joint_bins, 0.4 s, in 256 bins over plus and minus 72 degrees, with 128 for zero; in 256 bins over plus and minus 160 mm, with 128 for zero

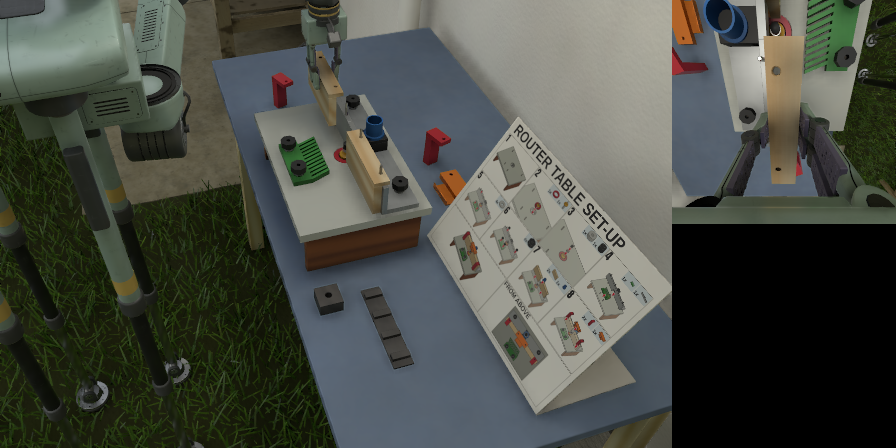R joints -80 112 67 114 61 100 50, 600 113 255, 1 1 -100, -100 2 -1, 31. Torso joints 613. Base. Camera 249 -1058 1030, 22 67 -71, 95 -30 1

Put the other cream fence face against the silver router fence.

129 126 130 131 130 126 124 47 128 128 128 128
